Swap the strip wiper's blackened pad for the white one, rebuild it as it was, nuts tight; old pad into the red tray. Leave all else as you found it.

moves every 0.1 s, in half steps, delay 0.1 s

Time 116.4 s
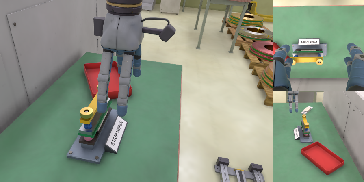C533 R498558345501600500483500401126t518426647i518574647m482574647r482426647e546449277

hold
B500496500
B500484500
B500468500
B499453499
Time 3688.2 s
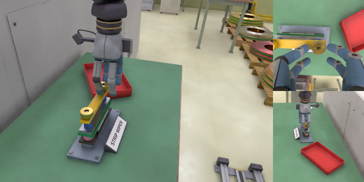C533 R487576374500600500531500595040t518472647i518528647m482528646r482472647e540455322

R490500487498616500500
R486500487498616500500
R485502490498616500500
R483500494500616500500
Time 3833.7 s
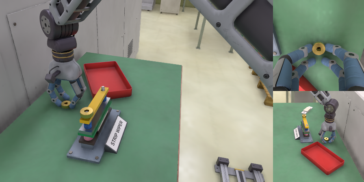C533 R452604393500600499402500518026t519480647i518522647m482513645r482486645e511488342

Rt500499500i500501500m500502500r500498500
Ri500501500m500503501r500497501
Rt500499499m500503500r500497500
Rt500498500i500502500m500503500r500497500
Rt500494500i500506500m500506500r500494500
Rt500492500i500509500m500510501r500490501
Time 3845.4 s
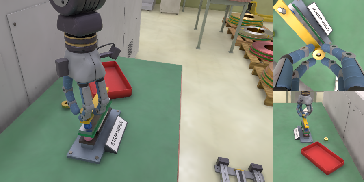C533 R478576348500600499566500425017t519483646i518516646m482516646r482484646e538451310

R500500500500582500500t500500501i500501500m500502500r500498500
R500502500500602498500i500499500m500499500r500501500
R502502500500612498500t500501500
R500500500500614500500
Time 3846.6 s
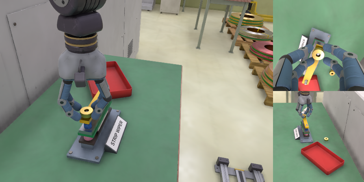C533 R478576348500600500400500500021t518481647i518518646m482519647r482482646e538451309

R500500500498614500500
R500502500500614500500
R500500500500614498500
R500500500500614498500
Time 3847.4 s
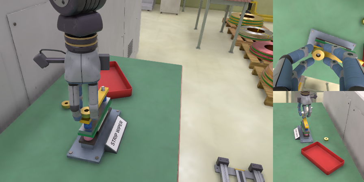C533 R478576348500600500493500600021t518481647i518518646m482519647r482482646e538451310

R500500500498614500500
R500500500500614500500
R500500500500614500500
R500500500500614498500
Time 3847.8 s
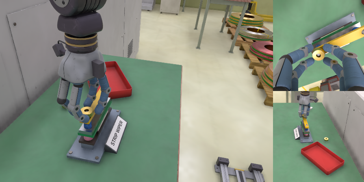C533 R478576348500600500567500575021t518481647i518518646m482519647r482482646e538451310

R500500500498616498500
R500500500498616500500
R500500500500614500500
R500500500500606498500
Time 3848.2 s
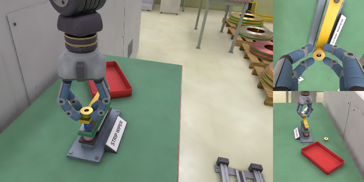C533 R478576348500600500600500494021t518481647i518518646m482519647r482482646e538451310

R500500500500570498500
R500500500
hold
hold
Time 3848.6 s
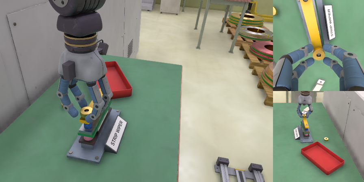C533 R478576348500600500593500464021t518481647i518518646m482519647r482482646e538451310

hold
hold
R500502500
hold
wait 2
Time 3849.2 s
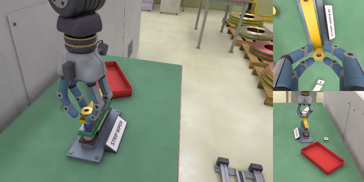C533 R478577348500600500593500464021t518481647i518518646m482519647r482482646e538452310

R500500500500492500500t500503500i500499500m500498500r500501500
R500500500500478500500t500506500i500496500m500495500r500504500
R500500500500458500500m500495500
R500500500500438502500t500506500i500496500m500495500r500504500
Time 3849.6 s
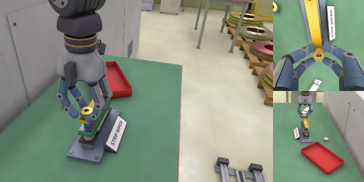C533 R478577348500600500598500478013t518486647i518516646m482515647r482484646e538452310

R500500500500416502500t500506500i500496500m500495500r500505500
R502500500500398500500t500506500i500496500m500495500
R500500500500388500500t500501500i500495500m500498500r500505500
R500500500500386502500i500495500m500501500r500505500
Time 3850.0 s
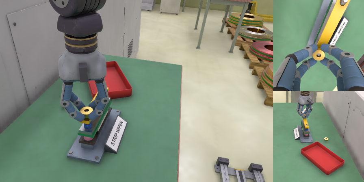C533 R478577347500600499590500543005t519491647i518512647m482511647r482488647e538452310

R500500500500386502500i500500499r500505500
R500500500502386502500t500505498i500496498m500494498r500504498
R500500500502386500500t500509497i500492496m500489496r500508496
R500500500502386500500r500507496
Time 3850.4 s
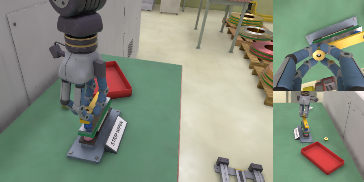C533 R478577347500600500532500595002t519492646i518511646m482510646r482490646e538451309

R500500500500386500500
R500498500500386502500
R500498500500386502500
R498498500500386502500
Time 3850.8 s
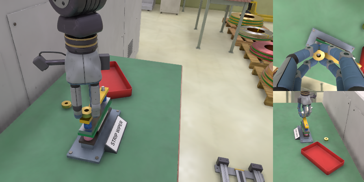C533 R478577347500600500455500589001t519494646i518510646m482509646r482491646e538451309

R498498500500386500500
R498498500500386500500
R500498500502386500500
R500498500502386502500
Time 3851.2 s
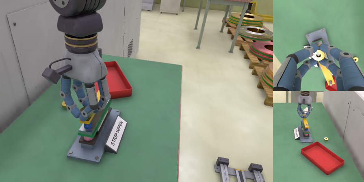C533 R478577348500600500405500530000t519494646i518510646m482508646r482490646e538451310

R500498500500386502500
R498498500500386500500
R498498500500386500500
R500498500500386500500
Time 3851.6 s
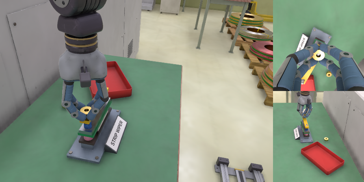C533 R478577347500600500412500452000t519494647i518510646m482508646r482490646e538451310

R500498500500386502500
R500500500502386502500
R500498500502386502500
R500498500500386500500
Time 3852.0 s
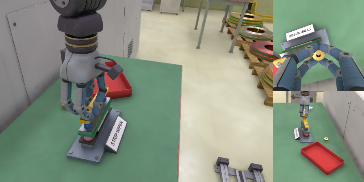C533 R478576347500600500473500404000t519494646i518510646m482508646r482490646e538451309

R500498500500386500500
R500498500500386502500
R500498500500386502500
R500498500502394502500
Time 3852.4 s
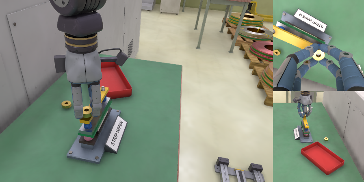C533 R478576348500600499550499413000t519494646i518510646m482508646r482490646e538451310

R500500500502430500500
hold
hold
hold
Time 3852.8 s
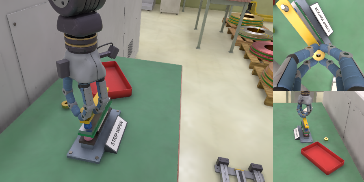C533 R478576348500600500574500432000t519494646i518510646m482508646r482490646e538451309

Rm500493497
R500498500500504500500t499501498i500497498m500497498r500503498
R500498500500510500500t499493500i500503500m500504500r500496500
R500498500498520500500t499489500i500508500m500509500r500492500
R500498500498538500500t499489501i500508501m500509501r500491501
R500500500500556500500t499491501i500508501m500509501
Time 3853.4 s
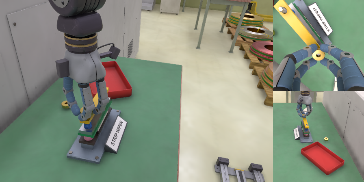C533 R478576347500600499566499425012t519486646i518514646m482513646r482486646e538451310

R500502500500580500500t500497500i500503500m500504500r500497500
R500502500500600500500i500501500m500501500
R500500500500612498500t500501500
R500500500500614498500t500501500
